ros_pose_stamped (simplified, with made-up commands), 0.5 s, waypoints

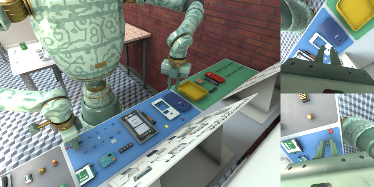R 380 -243 22, 0 0 -100, -100 2 0, 17. L 434 204 113, 1 0 -100, 87 50 1, 20. Base. Camera 793 -236 542, -62 45 -64, 59 80 -1
right_pose: {position: {x: 0.3803, y: -0.2432, z: 0.0215}, orientation: {x: 0.701, y: -0.713, z: 0.003, w: 0.000}}
right_gripper: {position: 0.0171}
left_pose: {position: {x: 0.4339, y: 0.2038, z: 0.1125}, orientation: {x: 0.501, y: 0.866, z: 0.002, w: 0.003}}
left_gripper: {position: 0.0198}
base: {forward: 0.0000, left: 0.0000, turn_left: 0.000}

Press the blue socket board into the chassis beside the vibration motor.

right_pose: {position: {x: 0.3797, y: -0.2429, z: 0.0102}, orientation: {x: 0.701, y: -0.713, z: 0.003, w: 0.000}}
left_pose: {position: {x: 0.4340, y: 0.2038, z: 0.1125}, orientation: {x: 0.501, y: 0.866, z: 0.002, w: 0.003}}
base: {forward: 0.0002, left: 0.0000, turn_left: 0.000}
